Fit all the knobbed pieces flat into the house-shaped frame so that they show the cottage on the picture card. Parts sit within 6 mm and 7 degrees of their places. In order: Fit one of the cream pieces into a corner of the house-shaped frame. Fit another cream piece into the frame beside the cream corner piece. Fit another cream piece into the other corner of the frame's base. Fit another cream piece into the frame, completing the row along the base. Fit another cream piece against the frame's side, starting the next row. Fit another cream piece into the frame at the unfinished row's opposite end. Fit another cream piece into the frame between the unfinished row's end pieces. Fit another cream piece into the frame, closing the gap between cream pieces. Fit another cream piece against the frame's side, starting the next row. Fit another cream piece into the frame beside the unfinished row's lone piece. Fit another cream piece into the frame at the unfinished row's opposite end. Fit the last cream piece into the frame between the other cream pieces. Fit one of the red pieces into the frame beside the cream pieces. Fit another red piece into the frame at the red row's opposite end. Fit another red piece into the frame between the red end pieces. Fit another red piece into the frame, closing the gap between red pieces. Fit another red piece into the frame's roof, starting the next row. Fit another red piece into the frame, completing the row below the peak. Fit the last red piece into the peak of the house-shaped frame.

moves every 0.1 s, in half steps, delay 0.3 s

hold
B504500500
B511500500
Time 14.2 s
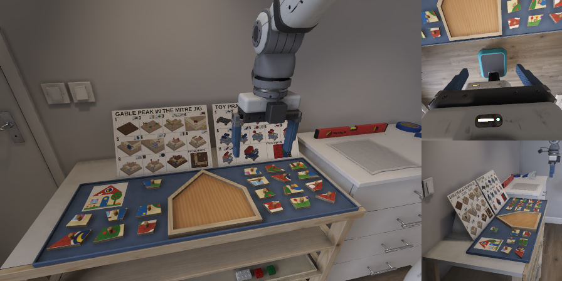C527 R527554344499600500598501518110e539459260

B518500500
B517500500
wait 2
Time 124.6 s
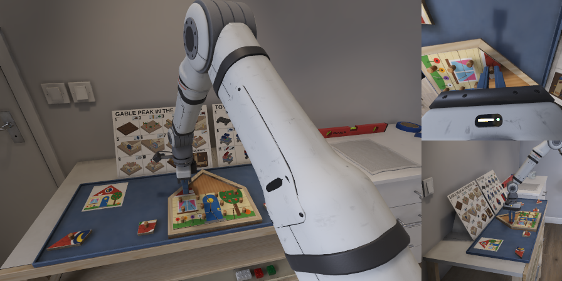C527 R475625394500600500486500599011e502498338

R500502500500500500510
hold
hold
hold
hold
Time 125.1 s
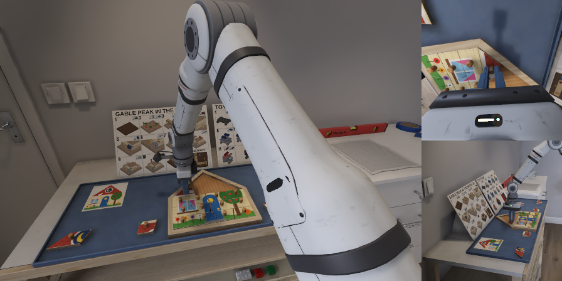C527 R475625394500600500486500599015e502498338

R500492500500500500509
R500480500
R515468505
R539460517
R570466530
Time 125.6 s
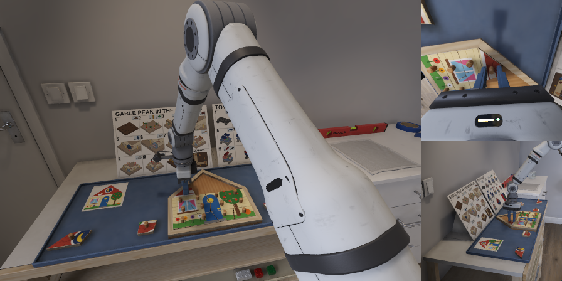C527 R475625394500600500486500599027e502498338

R592482541
R604496544
R607500547
R609500547
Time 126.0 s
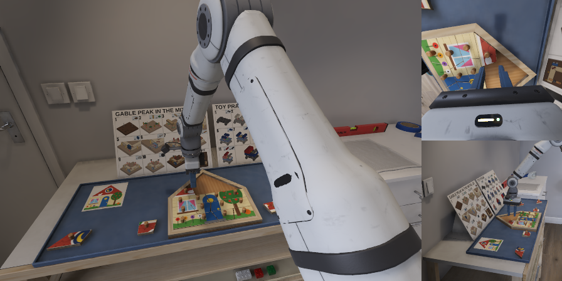C527 R487618399500600500486500599030e510494337

R609500547
R609500547
R609500547
R609500547
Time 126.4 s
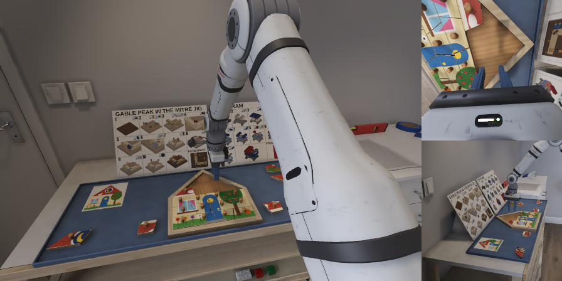C527 R509618408499600500486500599030e522495342

R609500547
R609500547
R609500545
R609500547
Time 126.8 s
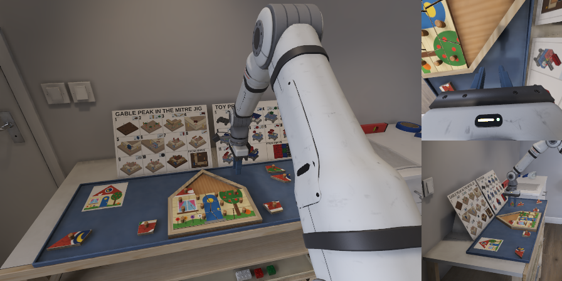C527 R531618417499600500486500599030e533499347

R609500547
R604502544
R596504541
R575508532
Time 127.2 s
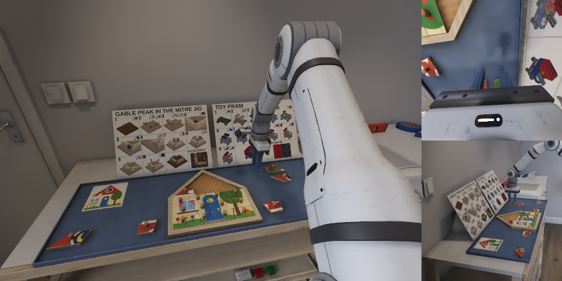C527 R550618425499600500486500599030e542504350

R547514520
R523514510
R508508503501500497500
hold
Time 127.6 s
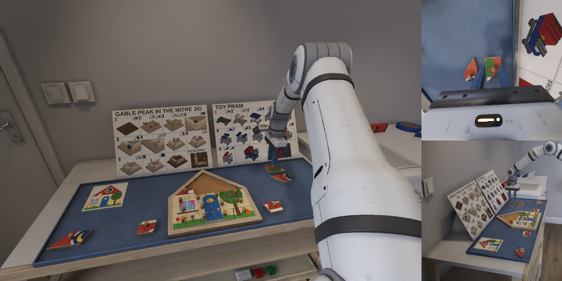C527 R568620433499600500485500599030e553514355

R500500500
hold
hold
hold
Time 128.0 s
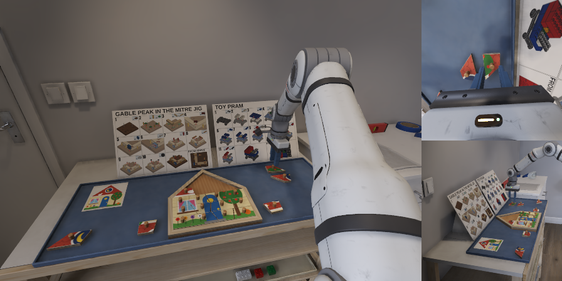C527 R570621433500600500485500599030e554515355

R500510500
R500522500
R500530500
R500528500500500500470
R500518500
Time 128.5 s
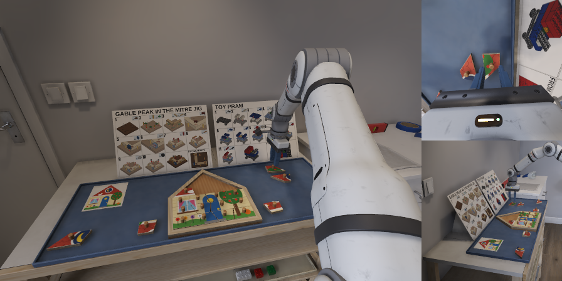C527 R570621433500600500485500599030e554515355

R500510500
hold
hold
hold
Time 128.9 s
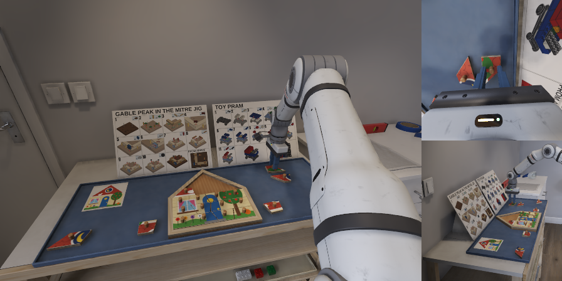C527 R570627433500600500486500599020e554518357

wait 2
R500488500
R497472499
R488446492
R471432481
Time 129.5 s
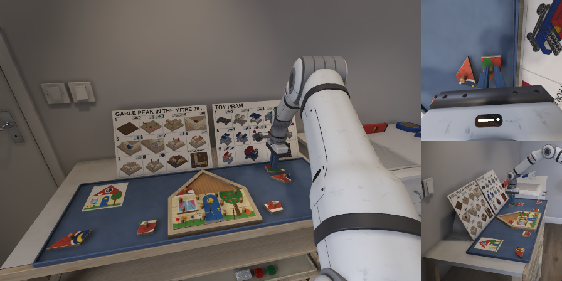C527 R570627434500600500486500599011e554518357

R441440466500498500500
R417464449498496501500
R403486440498496501500
R400494439498496501500
